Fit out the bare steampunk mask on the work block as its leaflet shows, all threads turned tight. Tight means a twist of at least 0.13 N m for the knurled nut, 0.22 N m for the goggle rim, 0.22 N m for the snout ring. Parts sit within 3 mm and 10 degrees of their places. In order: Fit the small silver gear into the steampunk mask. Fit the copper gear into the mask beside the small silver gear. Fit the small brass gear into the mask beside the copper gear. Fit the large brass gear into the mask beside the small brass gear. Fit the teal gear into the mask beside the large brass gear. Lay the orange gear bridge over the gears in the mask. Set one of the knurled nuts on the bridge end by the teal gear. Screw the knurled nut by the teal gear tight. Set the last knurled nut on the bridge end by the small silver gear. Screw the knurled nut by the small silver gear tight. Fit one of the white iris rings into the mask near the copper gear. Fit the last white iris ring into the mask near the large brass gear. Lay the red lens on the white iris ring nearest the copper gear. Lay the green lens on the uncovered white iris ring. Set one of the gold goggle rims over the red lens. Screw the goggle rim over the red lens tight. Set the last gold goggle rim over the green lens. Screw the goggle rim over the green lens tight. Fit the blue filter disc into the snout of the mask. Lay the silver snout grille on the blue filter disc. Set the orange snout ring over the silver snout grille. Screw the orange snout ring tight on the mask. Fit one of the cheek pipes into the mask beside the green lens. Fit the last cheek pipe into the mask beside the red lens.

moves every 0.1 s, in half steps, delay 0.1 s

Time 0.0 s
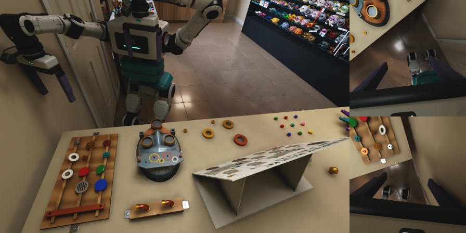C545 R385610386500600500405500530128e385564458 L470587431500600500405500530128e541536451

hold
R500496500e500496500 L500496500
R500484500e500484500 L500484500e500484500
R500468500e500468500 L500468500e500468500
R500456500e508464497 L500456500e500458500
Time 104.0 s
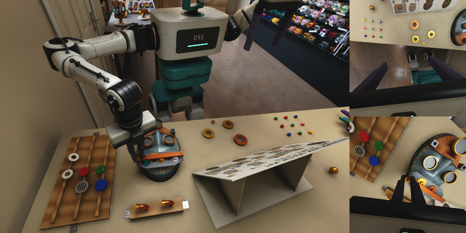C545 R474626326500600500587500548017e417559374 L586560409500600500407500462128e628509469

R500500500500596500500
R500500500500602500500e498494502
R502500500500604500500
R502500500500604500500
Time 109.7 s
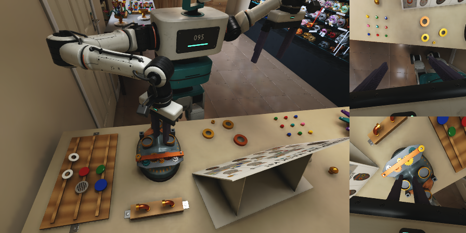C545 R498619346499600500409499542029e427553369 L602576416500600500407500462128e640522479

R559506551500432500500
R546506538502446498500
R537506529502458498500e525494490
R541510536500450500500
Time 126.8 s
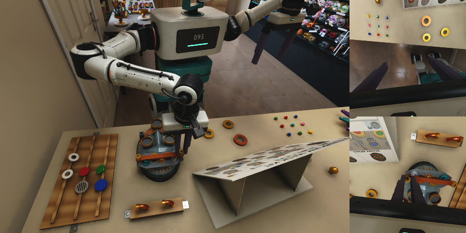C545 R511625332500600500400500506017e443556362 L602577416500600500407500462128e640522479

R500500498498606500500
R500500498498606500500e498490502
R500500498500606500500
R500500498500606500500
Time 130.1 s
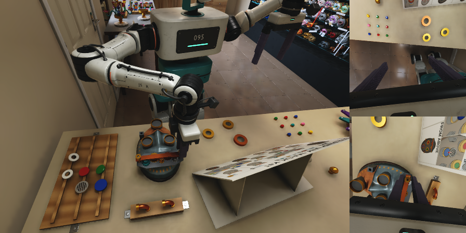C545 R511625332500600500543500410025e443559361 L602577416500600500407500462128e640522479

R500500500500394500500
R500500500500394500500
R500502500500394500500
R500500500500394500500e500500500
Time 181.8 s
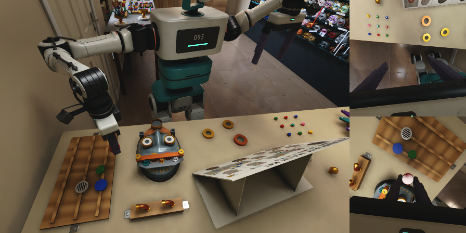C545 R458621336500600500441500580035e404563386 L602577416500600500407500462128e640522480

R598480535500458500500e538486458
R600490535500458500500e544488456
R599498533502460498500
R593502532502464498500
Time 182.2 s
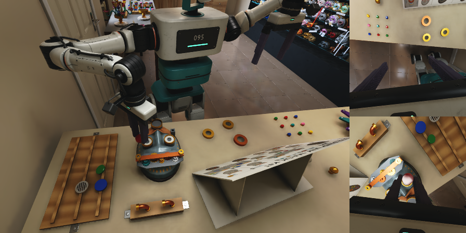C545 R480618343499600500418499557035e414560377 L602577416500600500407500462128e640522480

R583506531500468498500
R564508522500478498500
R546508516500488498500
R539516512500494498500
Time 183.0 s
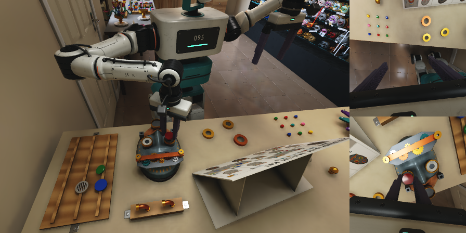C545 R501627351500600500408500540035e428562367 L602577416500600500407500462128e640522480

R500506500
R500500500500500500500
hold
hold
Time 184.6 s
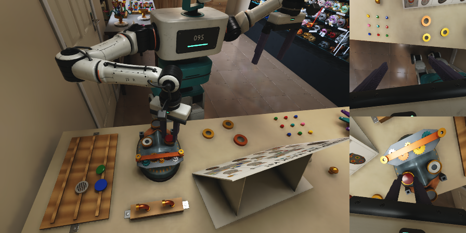C545 R501629351500600500408500540035e427563367 L602577416500600500407500462128e640522480

hold
hold
R500496500
R500480500
R498462498500500500504e496480502
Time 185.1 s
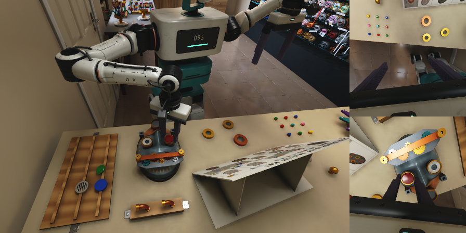C545 R501628351500600500408500540042e427563367 L602577416500600500407500462128e640522480

R490462497502502500500
R479470494502504500500
R467480489502508500500
R456488484504512498500
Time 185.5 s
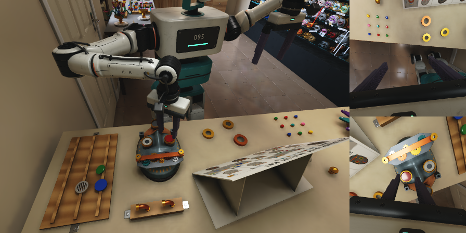C545 R497621350500600501409500542046e424560369 L602577416500600500407500462128e640522480

R438494478508522495500
R417496471512534495500
R407498468513542493500
R405502467513544489500
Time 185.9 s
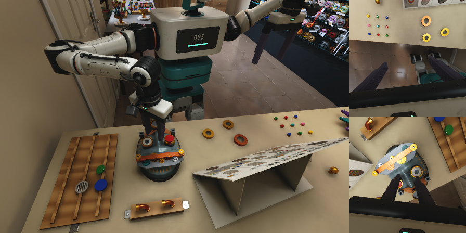C545 R482619344505600507420500560046e412562378 L602577416500600500407500462128e640522480

R405508467511546489500
R404518465511546489500
R408530464509546487500
R415544466509546487500
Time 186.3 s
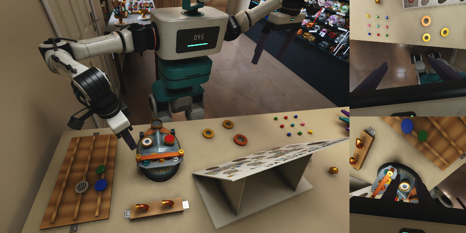C545 R461622336519597512445500584046e402565389 L602577416500600500407500462128e640522480

R419552467507544485500
R421556467505542486500
R427558471503534490500
R435556474501524494500
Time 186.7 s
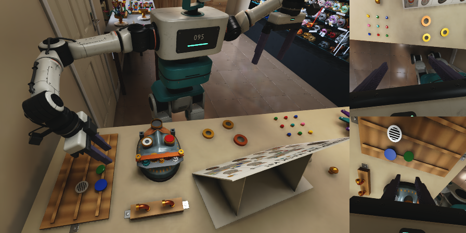C545 R443634329533594509476499597046e398567395 L602577416500600500407500462128e640522480

R456548482500514496500
R479536490
R494518497
hold
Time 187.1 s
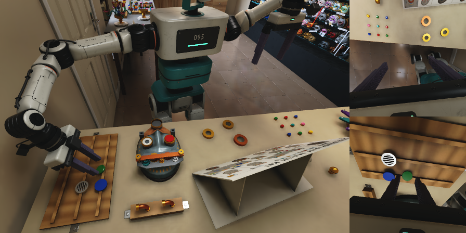C545 R434643326537593507484499599046e398568394 L602577416500600500407500462128e640522480

hold
R500500500
R500502500
R504510500
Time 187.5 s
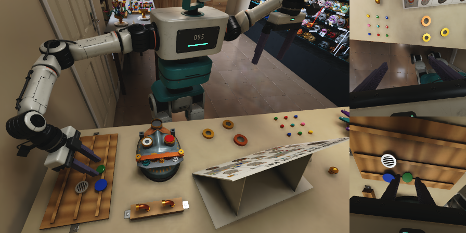C545 R434643326536593506484499599046e398568394 L602577416500600500407500462128e640522480

R508518501498502502500
R508518501
R506516501
hold
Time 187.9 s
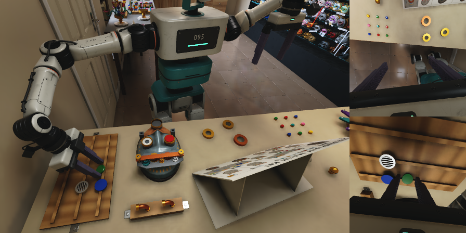C545 R436647326536593505485500599046e398569394 L602577416500600500407500462128e640522480

hold
R500500500500500500485
hold
hold
hold
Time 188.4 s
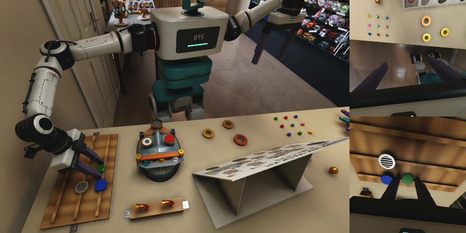C545 R436648326536593505485500599035e399569394 L602577416500600500407500462128e640522480

hold
hold
R500500500500500500493
R500500500500500500504
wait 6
R500482500
R502462500
R515448507500500502500
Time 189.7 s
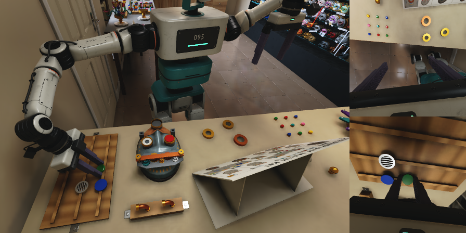C545 R436645326536593505485500599035e398568395 L602577416500600500407500462128e640522480

R534440515500500504500
R553442525499500510500
R565446534498500518500
R572446536498500520500
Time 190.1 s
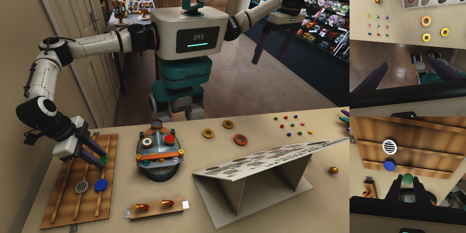C545 R445632330529595504485500599035e397566397 L602577416500600500407500462128e640522480

R574448535498498520500e516486474 Le500500502
R572454536498500518500
R567460534498500518500
R555474529499500514500
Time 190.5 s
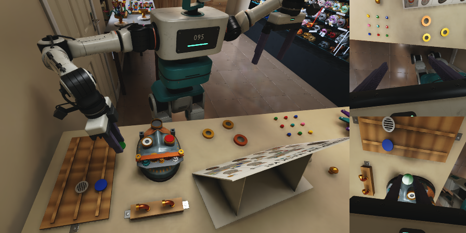C545 R461621338514599501485501599035e401564390 L602577416500600500407500462128e640522480

R542484520501500510500
R534494515501500508500
R532500515499500506500
R534506517499500506500
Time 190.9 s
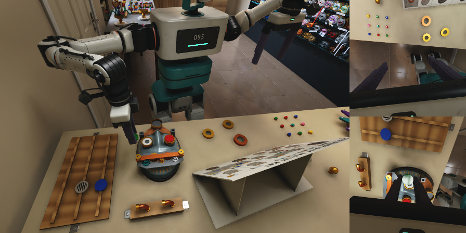C545 R470618343505600501485500599035e406562384 L602577416500600500407500462128e640522480

R536512519501500506500
R534522517501500506500
R529530513
R517534509
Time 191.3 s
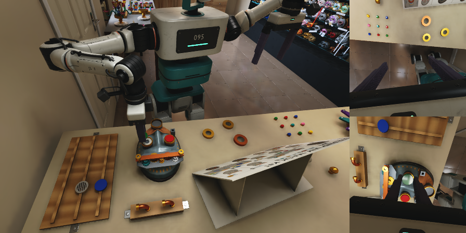C545 R478622346500600500485500599035e411563379 L602577416500600500407500462128e640522480

R506532503500500500500
R502520502
hold
hold
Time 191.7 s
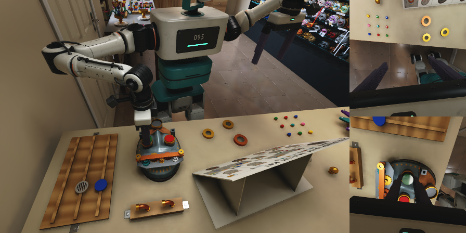C545 R479628347500600500485500599035e411564379 L602577416500600500407500462128e640522480

hold
R498500498
R498504496
R498506496
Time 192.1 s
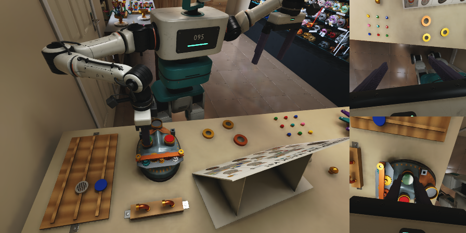C545 R479628347500600500485500599035e411564379 L602577416500600500407500462128e640522480

R498508498
R500506500
hold
R500502500
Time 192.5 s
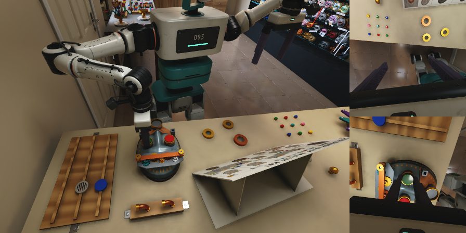C545 R479629347500600500485500599035e411564379 L602577416500600500407500462128e640522480

hold
hold
R500500500500500500510
R500500500500500500507
hold
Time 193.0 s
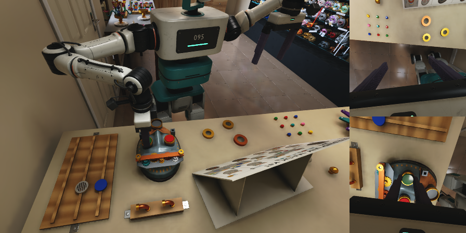C545 R479629347500600500485500599045e411565379 L602577416500600500407500462128e640522480

hold
R500490500
R500472500
R504458502500498500500e504482498
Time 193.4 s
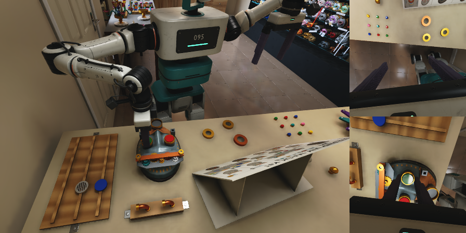C545 R479626347500600500485500599042e411564379 L602577416500600500407500462128e640522480

R511456505500496500500
R519468508500492500522
R523486510500490500500
R533498513500476500500
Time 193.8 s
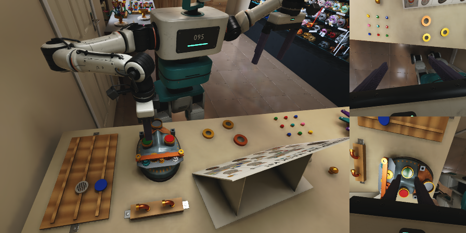C545 R482619348500600500480500598054e413561377 L602577416500600500407500462128e640522480

R552504521500456500500
R563506526500438500500
R565504526500422500500
R567504526500414500500e553492467
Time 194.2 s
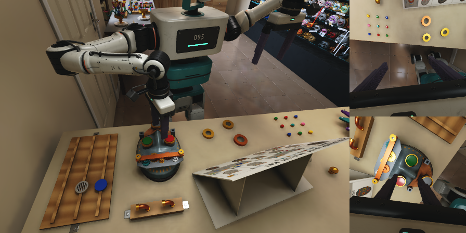C545 R495620354500600500438500579064e422561370 L602577416500600500407500462128e640522480

R565506528500412500500e555494469
R565506528500412500500e558498471
R565508526500412500500e556498475
R563510526500412498500
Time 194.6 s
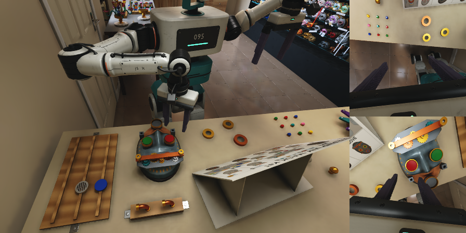C545 R510622360499600500402499522064e435560364 L602577416500600500407500462128e640522480

R563512526502412498500
R563518526502412500500
R560526525500412500500
R560530525500412498500
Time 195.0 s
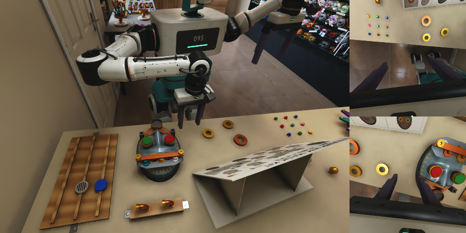C545 R524626366499600500411500455064e449562360 L602577416500600500407500462128e640523480

R558532525500412498500e559512491
R556534523500412500500e558510493
R558538525500412500500e562516494
R560544525500422498500
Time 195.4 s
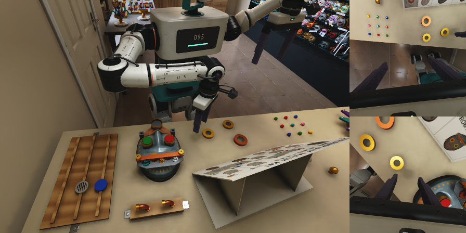C545 R537634371499600500459500409064e464566358 L602577416500600500407500462128e640522480

R560550525500440498500
R546548520500462498500
R525540510500484498500
R508526503
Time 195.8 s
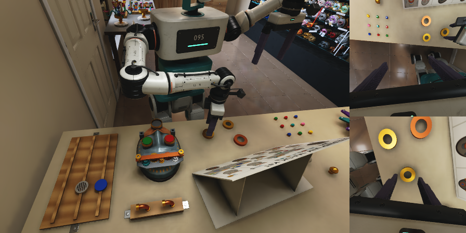C545 R547644375499600500489500401064e474572359 L602577416500600500407500462128e640522480

hold
R500502500
hold
hold
R498510498
